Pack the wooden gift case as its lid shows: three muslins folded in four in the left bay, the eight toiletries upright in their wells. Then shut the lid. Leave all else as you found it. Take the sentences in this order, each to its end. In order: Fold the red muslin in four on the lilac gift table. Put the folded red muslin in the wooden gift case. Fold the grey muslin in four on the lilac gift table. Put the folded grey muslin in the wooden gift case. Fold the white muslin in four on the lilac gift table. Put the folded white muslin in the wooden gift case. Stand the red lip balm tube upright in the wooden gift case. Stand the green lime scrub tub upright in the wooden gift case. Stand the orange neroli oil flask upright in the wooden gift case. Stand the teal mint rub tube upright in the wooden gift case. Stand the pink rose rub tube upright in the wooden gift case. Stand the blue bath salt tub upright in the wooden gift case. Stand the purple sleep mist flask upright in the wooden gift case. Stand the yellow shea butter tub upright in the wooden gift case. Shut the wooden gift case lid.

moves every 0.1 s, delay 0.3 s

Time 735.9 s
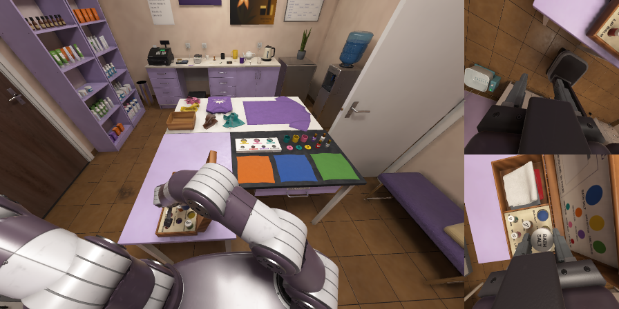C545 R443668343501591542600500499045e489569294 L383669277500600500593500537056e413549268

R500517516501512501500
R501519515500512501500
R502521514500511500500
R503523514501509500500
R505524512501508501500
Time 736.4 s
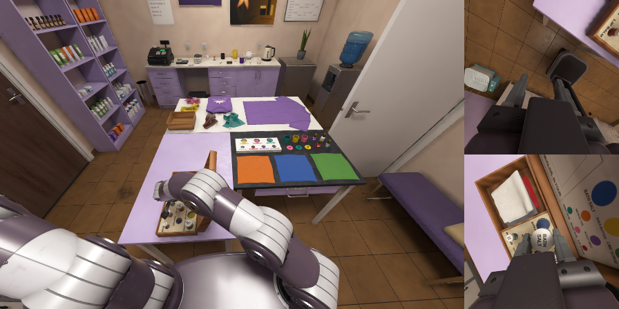C545 R442678352511591541597499475045e483582300 L383669277500600500593500537056e413549268

R505520508500506501500
R504513505500503500500
R503506502
hold
hold
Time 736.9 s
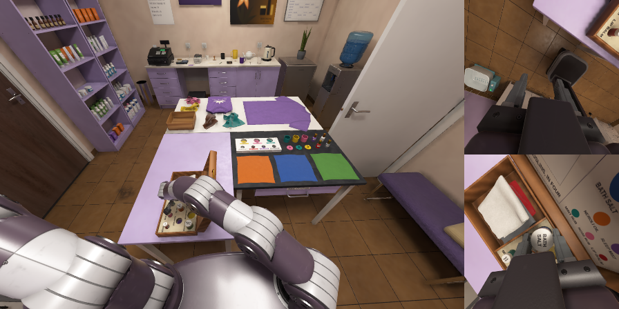C545 R444688357516591539593499464045e481594305 L383669277500600500593500537056e413549268

hold
hold
hold
R501498499
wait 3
R501499498
R500501497
R500503497
R501504498
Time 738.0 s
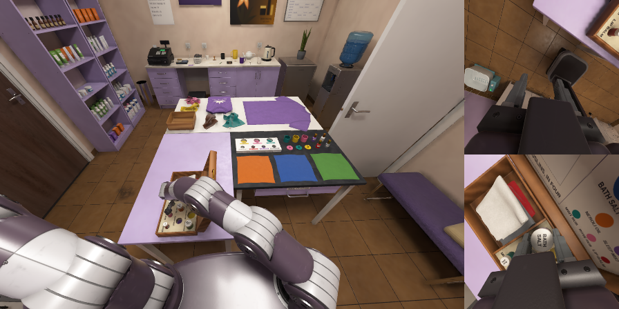C545 R444689357516591540593500464045e481595305 L383669277500600500593500537056e413549268

R501504499
R501503499500501501500
R501503499
R501503499
R501503499
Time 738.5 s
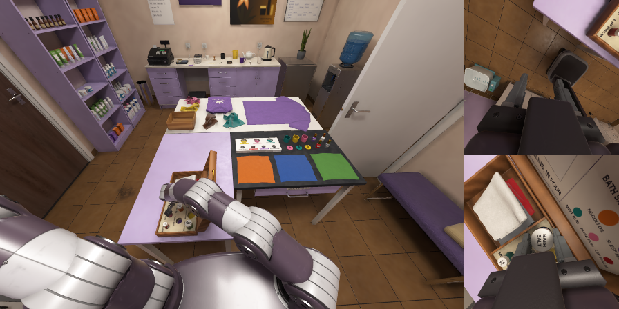C545 R444692357515591539593500464045e481597305 L383669277500600500593500537056e413549268

R501503499
R501504499
R501504499
R501503499
R501503499
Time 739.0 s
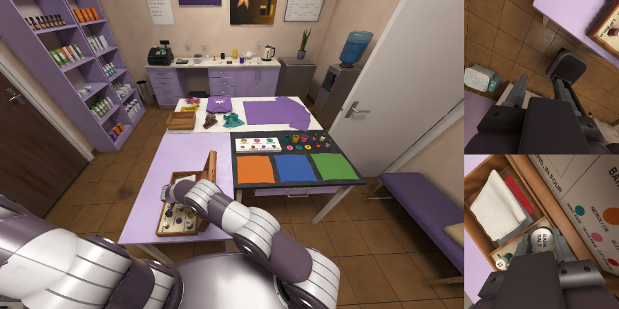C545 R444694357515591539593500464045e480599305 L383669277500600500593500537056e413549268

R501503499
R501503499
R501503499
R501503499
R501503499
